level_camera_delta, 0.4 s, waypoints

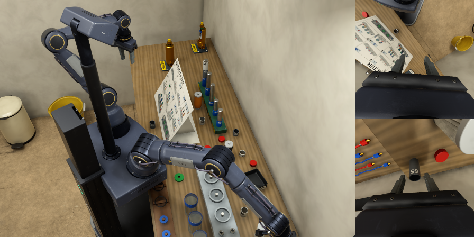R 428 1348 541, 41 91 -3, 9 0 100, 52. L -271 1021 1371, 0 100 0, -84 0 55, 52. Base. Camera 1416, -1 73 68, 100 2 0

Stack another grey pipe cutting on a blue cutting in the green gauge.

R500508501499500500460 L500500500500500500500 B500500500
